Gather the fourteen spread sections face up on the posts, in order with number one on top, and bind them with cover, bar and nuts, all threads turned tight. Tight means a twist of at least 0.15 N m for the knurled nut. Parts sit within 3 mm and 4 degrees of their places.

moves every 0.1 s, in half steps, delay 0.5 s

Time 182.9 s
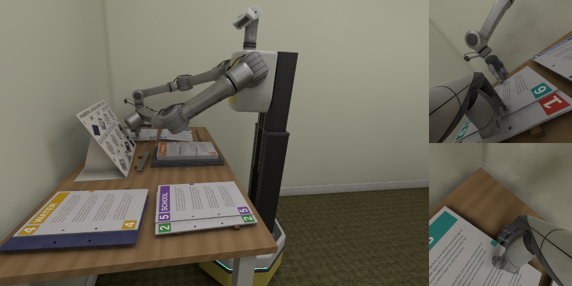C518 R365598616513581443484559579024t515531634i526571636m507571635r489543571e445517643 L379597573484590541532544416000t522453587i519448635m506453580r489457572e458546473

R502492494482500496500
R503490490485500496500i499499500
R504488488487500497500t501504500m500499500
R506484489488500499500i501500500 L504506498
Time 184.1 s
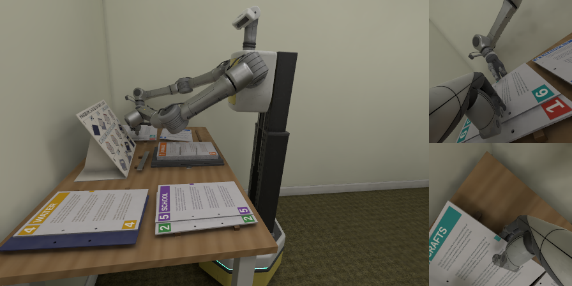C518 R366590612518555418490584554020t516535634i526572636m506572636r489543571e446521642 L379593572485590541532544416000t522453587i519448635m506453580r489457572e457545470

R504472488496500499500t501509496i499494498m500494497r500500499 L541478402500492497500
R506472489496500499500t502522490i498487496m500487495r500500497 L541482402498492499500
R507472488t504533481i497481493m499482492r500500497 L542484401498492499500
R505472487497500500500t504531481i498482493m499483492r500500497 L543486402500492497500
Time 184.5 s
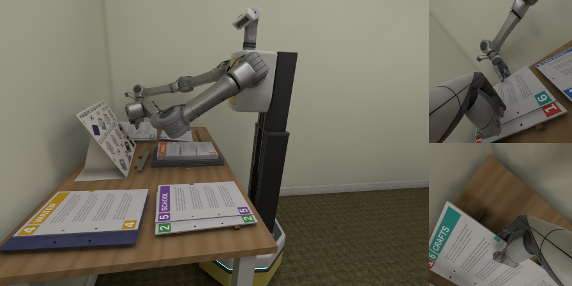C518 R367584610518553417489585552015t517541635i526572636m506572636r489543571e447519645 L384580558483590539536543417000t522453587i519448635m506453580r489457572e461545453

R505472487494500501500t503530481r500500497 L543490402500492497500
R505472487t503530481r500500497 L543492402498492499500
R507472488496500499500t503530482r500501497 L546494402498492499500
R507470488494500498500t503530482r500501497 L546494402498492499500
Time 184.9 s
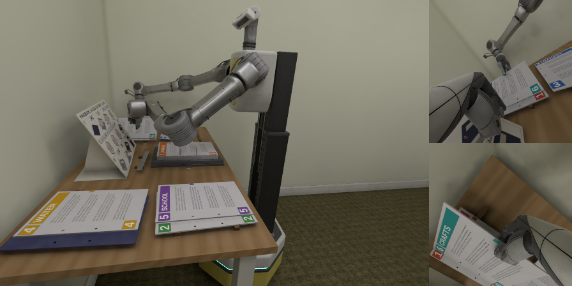C518 R367578608518550415490587549000t519551632i525567634m507567634r489543570e447517647 L392575537480591537542542419000t522453587i519448635m506453580r489457572e471546433

R509464492496498499500t503530481m500485493r500501497 L548496403500492497500
R515456497497494500500t503530481 L549498404500492497500
R529444508496488499500t503531481r500501498 L551500405498490499500
R549436515494482498500t503531481 L551500405497490498500
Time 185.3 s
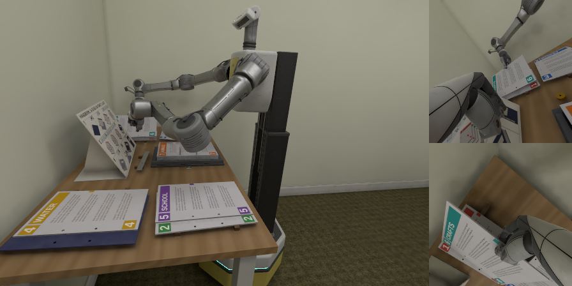C518 R368573605518548414490588547000t519552631i525566634m506565633r489543566e448516648 L401573516478591535547541422000t522453587i519448635m506453580r489457572e485544416

R570442517493474499500t503531481r500502499 L553502407497490498500
R589456516488468499500t503531481 L554504408498490499500
R598474505485466496500t503531481 L556506412500490497500
R601488490482468494500t503531481 L554506415500490497500
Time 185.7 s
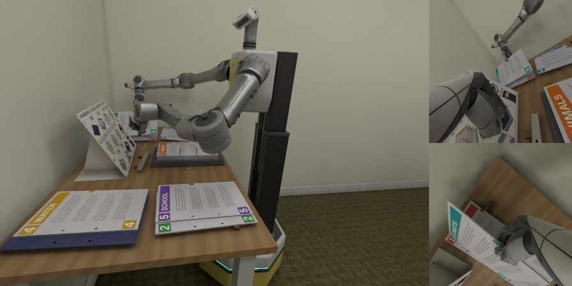C518 R369565604520546413490589544000t519551631i525566634m507565633r489545562e449513650 L411572495477591533553540425000t522453587i519448635m506453580r489457572e501537401

R599500473482474491500t503531481 L544506430498492499500
R598508459480480490500t503531481 L533504447498494499500
R593516449480486490500t503531481 L519504472498496499500
R588522442480492490500t503531481
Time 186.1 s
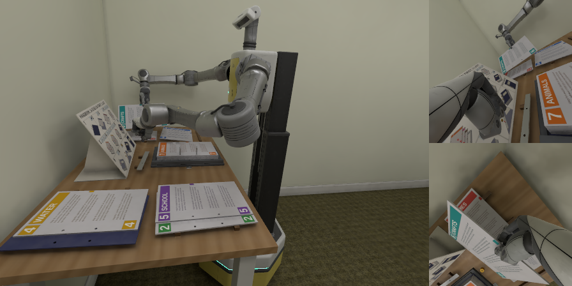C518 R384554607535542416483591538000t519551632i525566634m507565633r489547560e456509660 L422572474475592530559539429000t522453587i519448635m506453580r489457572e519527389

R585524437480498490500t503531481m499486493
R581524432482504491500t503531481 L502498501
R581526429482510491500t503531481
R581528426482512491500t503531481
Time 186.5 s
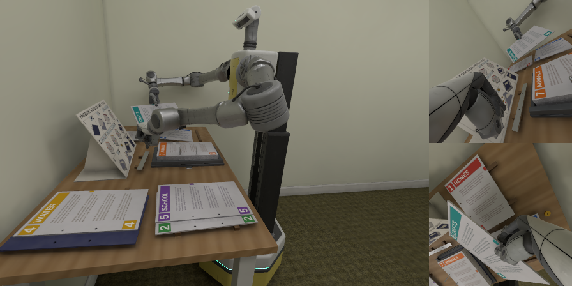C518 R406553602552530420481595523000t519551632i525566634m507565633r489547560e466512668 L431574459474593527564538433000t522453587i519448635m506453580r489457572e532514383

R579530427483516492500t503531481
R578530426485520493500t503531481
R579532427487524495500t503531481
R580532430487526495500t503531481
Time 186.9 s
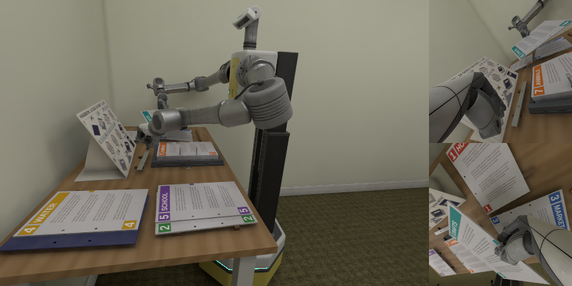C518 R424557588555516418487599511000t519551632i525566634m507565633r489547560e475520672 L432574458474593527564537433000t522453587i519448635m506453580r489457572e533513383

R580536433488528496500t503531481
R576540438488528499500t503531481
R561542451491524498500t503531481i497482493
R542538469494516498500t503531481
